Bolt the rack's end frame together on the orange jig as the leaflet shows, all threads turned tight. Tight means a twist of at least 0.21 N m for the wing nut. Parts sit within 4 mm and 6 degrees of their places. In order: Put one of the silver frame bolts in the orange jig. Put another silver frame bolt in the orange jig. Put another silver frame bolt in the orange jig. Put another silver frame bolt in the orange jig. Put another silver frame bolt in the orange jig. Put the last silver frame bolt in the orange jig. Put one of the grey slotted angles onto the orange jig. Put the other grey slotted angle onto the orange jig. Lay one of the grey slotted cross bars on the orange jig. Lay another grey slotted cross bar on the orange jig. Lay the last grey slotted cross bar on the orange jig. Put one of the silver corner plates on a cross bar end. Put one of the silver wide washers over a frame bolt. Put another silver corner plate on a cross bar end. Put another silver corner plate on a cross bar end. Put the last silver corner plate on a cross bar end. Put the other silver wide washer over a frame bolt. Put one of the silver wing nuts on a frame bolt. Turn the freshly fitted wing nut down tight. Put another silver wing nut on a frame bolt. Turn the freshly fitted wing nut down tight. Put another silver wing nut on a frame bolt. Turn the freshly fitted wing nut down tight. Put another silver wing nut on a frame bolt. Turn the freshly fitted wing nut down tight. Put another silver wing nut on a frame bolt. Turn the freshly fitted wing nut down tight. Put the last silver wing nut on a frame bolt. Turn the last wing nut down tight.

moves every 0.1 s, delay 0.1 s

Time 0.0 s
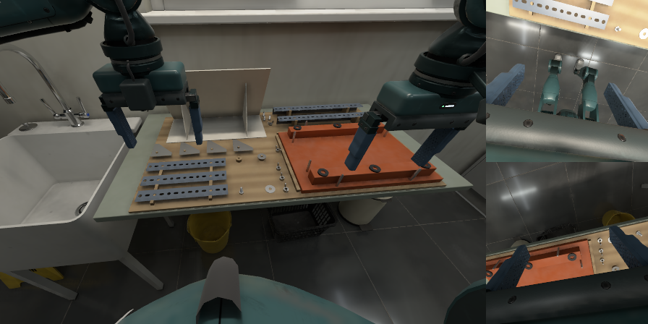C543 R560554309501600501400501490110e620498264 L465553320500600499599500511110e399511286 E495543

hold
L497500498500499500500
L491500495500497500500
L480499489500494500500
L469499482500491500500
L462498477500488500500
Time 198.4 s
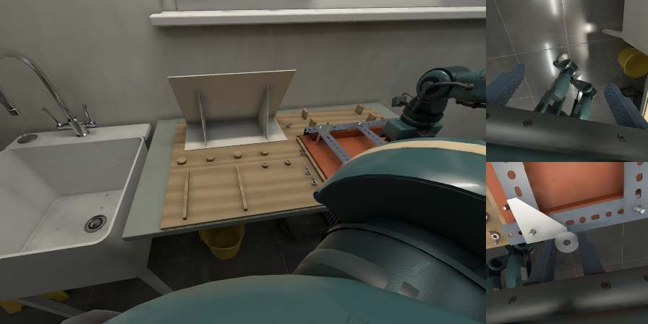C543 R606589349500600500598500518030e616515278 L392550219500600500520499598110e392530152 E461543

R548500506
R543506506
R529510504
R515511502
R505507501
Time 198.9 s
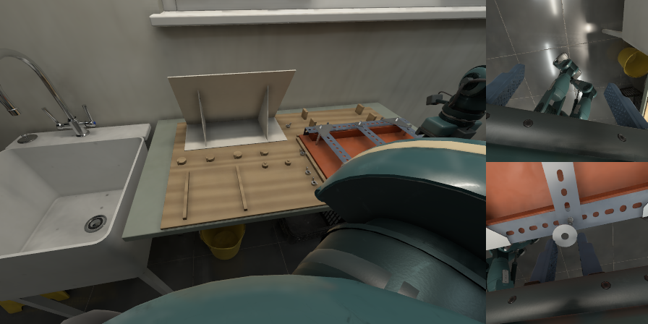C543 R627592352499600500598501518028e616519281 L392550219500600500520499598110e392530152 E461543

hold
hold
hold
R499505502
R499510503500501500500
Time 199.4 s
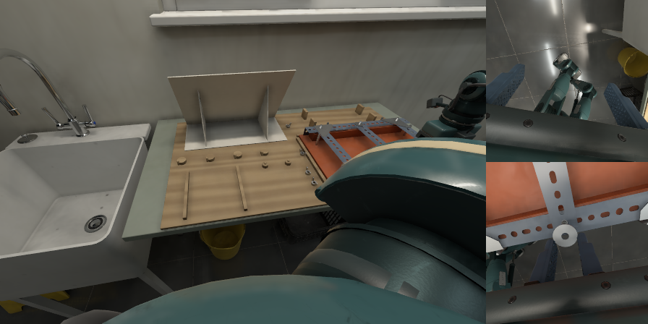C543 R628593352500600500598500518028e616519281 L392551219500600500520499598110e392530152 E461543

R499511503
R500510501
R500509500
R500508500
R500509500e501505501
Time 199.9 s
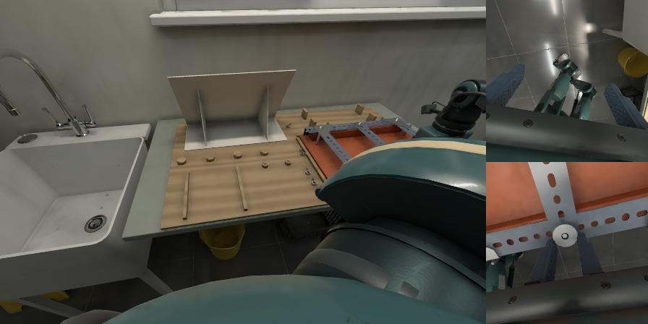C543 R628599353500600500599500517028e616521283 L392551219500600500520500598110e392530152 E461543

R500509500e501505501
Re501504501
R500501500
hold
hold
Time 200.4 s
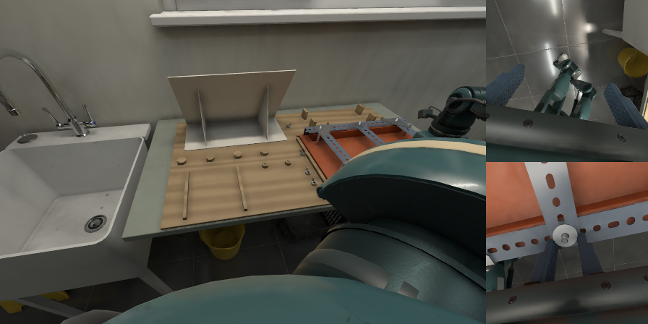C543 R628602353500600500599500517028e617522283 L392551219500600500520500598110e392530152 E461543

R500500500500500500511
hold
hold
hold
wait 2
R499493500
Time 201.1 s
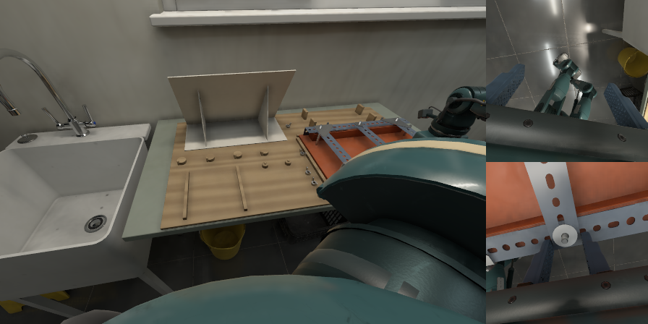C543 R628602353500600500599500517039e617522283 L392551219500600500520500598110e392530152 E461543

R497485500
R488475498
R476469496500500500486
R462475493
R452485491
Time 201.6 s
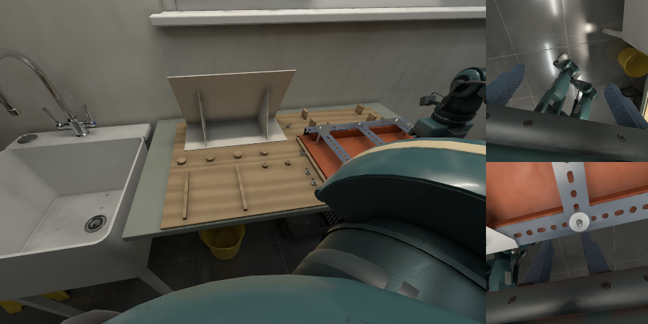C543 R617589351500600500599500517029e616516279 L392551219500600500520500598110e392530152 E461543

R448494491e498494495
R447500491e499498499
R447503491
R447504491
R447506491499499501500
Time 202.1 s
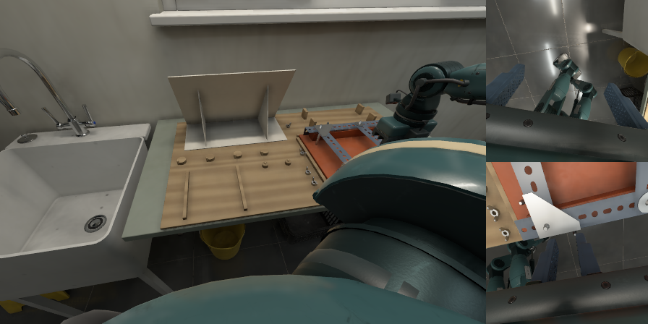C543 R589588346501600500599499517025e615513279 L392550219500600500520500598110e392530152 E461543

R448509491
R450515491500500501500e499507523
R453521491e499511527
R462530493e497512530
R473536495
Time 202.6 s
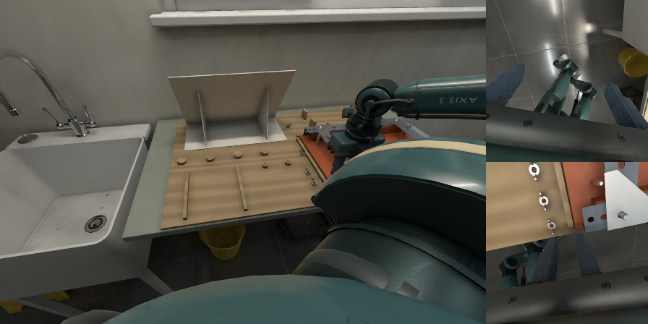C543 R563598341501600500598499518025e613517293 L392551219500600500520500598110e392530152 E461543

R485530497
R495520499
R500510500
R500503500
hold
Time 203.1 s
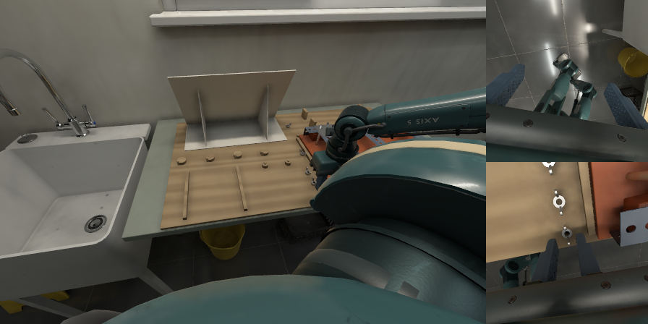C543 R559608340501600500598500518025e611520299 L392551219500600500520500598110e392530152 E461543

hold
R500504500
R500509500
R501514500
R501516500
R500514500
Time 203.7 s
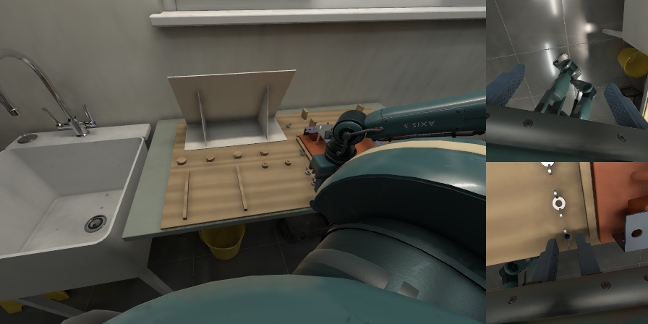C543 R559613340501600500598500517025e611521302 L392551219500600500520500598110e392530152 E461543

R500510500
R500506500
hold
hold
R500499500500500501475
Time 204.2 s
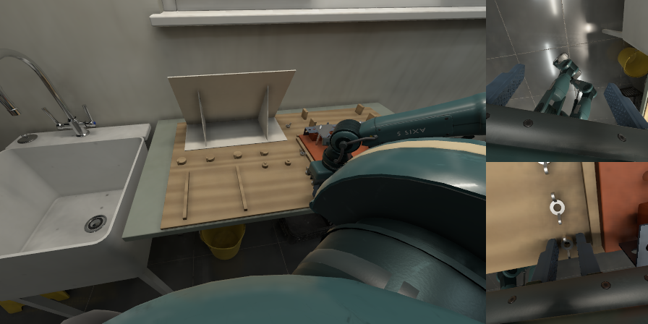C543 R559617340501600500598499518025e610522303 L392551219500600500520500598110e392530152 E461543

hold
R500500500
hold
hold
hold
R500495500
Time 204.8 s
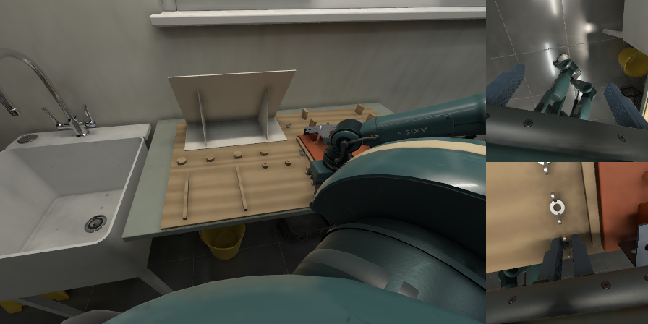C543 R559616340500600500598500517014e610521303 L392551219500600500520500598110e392530152 E461543

R501487500
R503475501
R507465502e505493480
R514461503500500499500
R523462504
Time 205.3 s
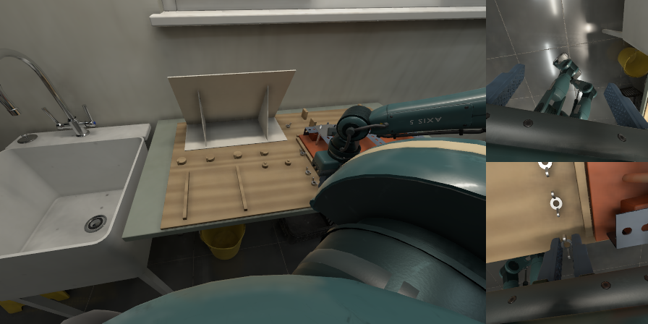C543 R561604341500600500598500518014e613517294 L392551219500600500520500598110e392530152 E461543

R533470507
R540479508
R542488508
R538495508e502500486
R527501506
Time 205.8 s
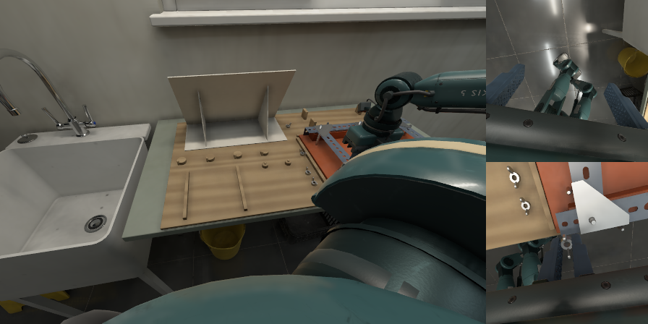C543 R581591345500600500598500517014e614513282 L392551219500600500520500598110e392530152 E461543

R515505503
R506504501
hold
hold
hold
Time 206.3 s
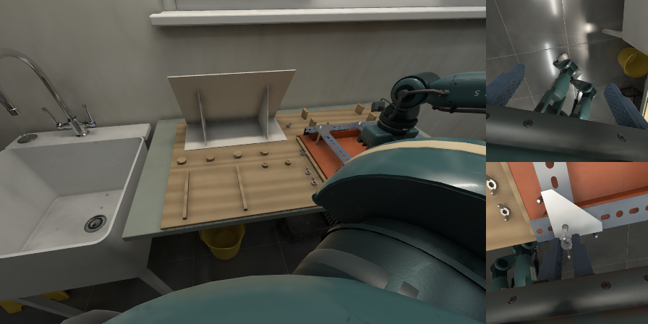C543 R587593346500600500598500517014e614513281 L392550219500600500520500598110e392530152 E461543

hold
R499504503
R498507506
R499509506500501500500
R500509504
R500507502
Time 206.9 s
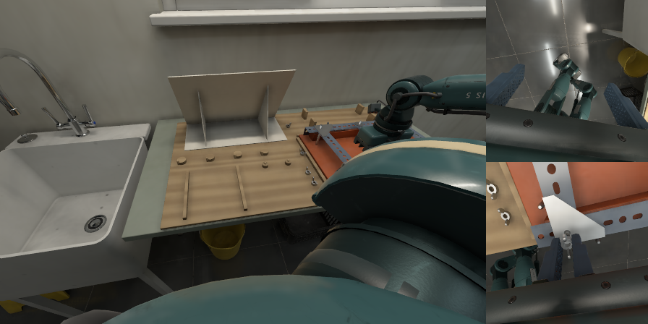C543 R586596348500600500599500517014e614514284 L392550219500600500520500598110e392530152 E461543

R500505501
hold
R500501500
hold
hold
R499502500
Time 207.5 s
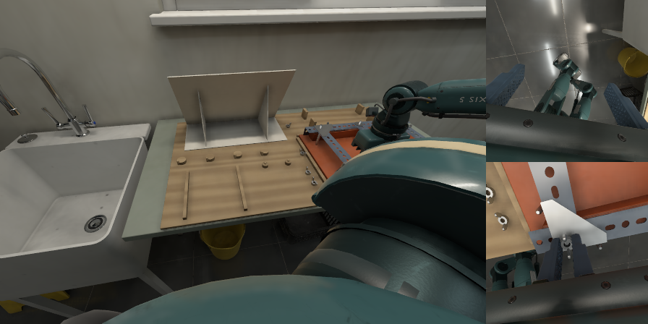C543 R586598348500600500599500517014e614515285 L392550219500600500520500598110e392530152 E461543

R500504500
R500504500
R500503500500504500500
R500502500500525500500
R500502500500547500500e499497501
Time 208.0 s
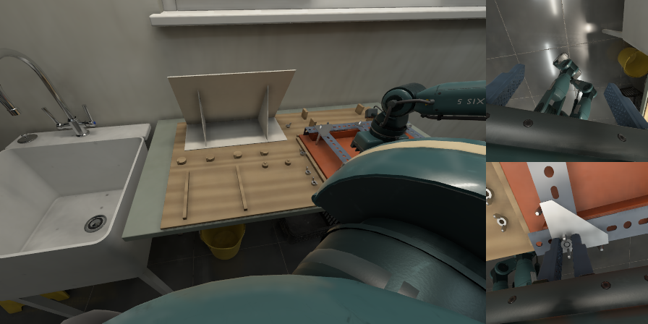C543 R586599349500600500600500509014e614514286 L392550219500600501520499598110e392530152 E461543

R500502500500557500500
R500502500500560500500
R500502500500560500500e498494502
R500502500500560500500
R500502500500560500500
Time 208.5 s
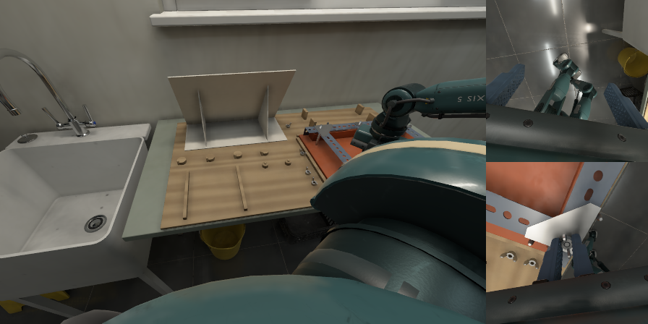C543 R586599349500600500556500417014e613511287 L392551219500600500520499598110e392530152 E461543

R500502500500555499522e497494503
R500501500500528499500
R500500500500496500500
R500499500500468500500
R500499500499450500500e503507498
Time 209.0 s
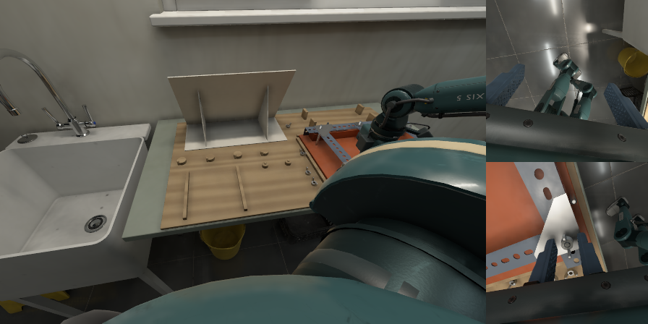C543 R586599348500600500513500401036e612510287 L392551219500600500520500598110e392530152 E461543

R500500500499442500500
R500500500500441500500
R500500500500441500500e504508497
R500500500499441500500
R500500500499441500500
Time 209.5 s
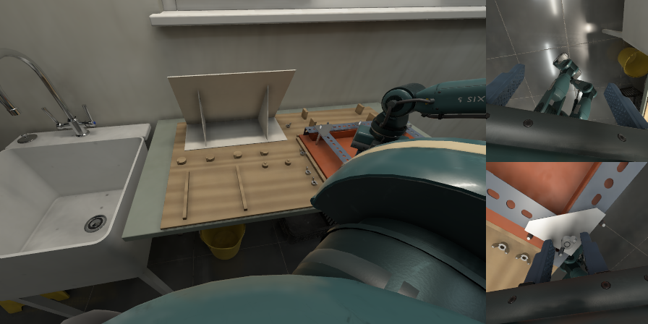C543 R586599348500600500594500466036e614514286 L392551219500600500520499598110e392530152 E461543

R500500500500441500500e503507496
R500500500500441501500
R501500500499441500500
R500500500499441500500e502505499
R499500500500441500463
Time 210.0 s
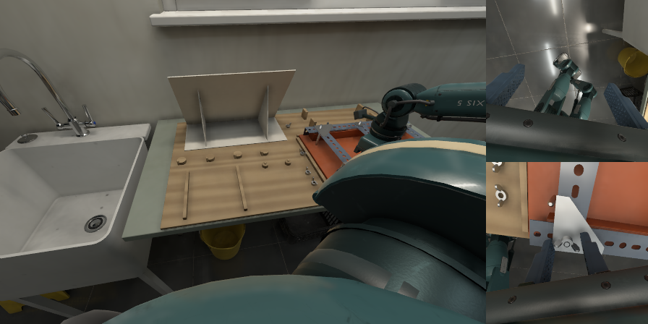C543 R586599348500600500572500570036e615517285 L392550219500600500520500598110e392530152 E461543

R500500500500441500500
R501500500499445500500e502506499
R500500500499466500500
R500500500500488500500
hold
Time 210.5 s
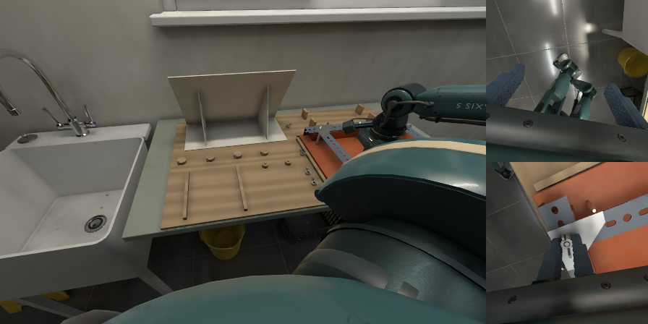C543 R586599348500600500494500600014e616519285 L392551219500600500520500598110e392530152 E461543

hold
hold
hold
R500500500500525500500
R500500500500550500500
R500500500501558500500e499497500
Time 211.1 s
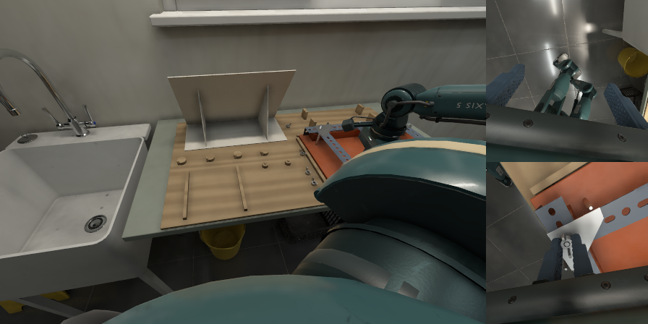C543 R586599348500600500530500595014e615518285 L392551219500600500520500598110e392530152 E461543

R500500500501559500500
R500500500501559500500
R500500500500559500500
R500500500500559500500e498496502
R500500500500560499500
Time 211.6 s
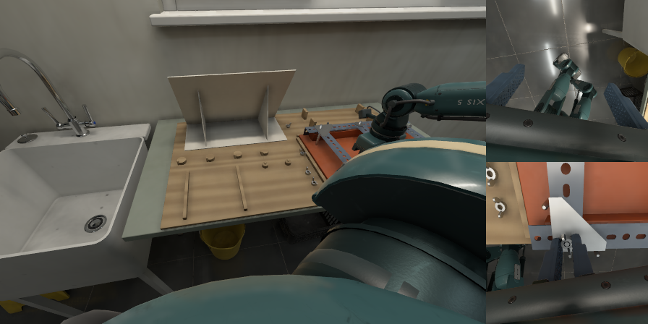C543 R586599348500600500599500515014e614515286 L392550219500600500520500598110e392530152 E461543

R500500500501560499500
R500500500501559499500e498495501
R500501500500559500500
R501501500500559500500
R501501500500559500500e497493503
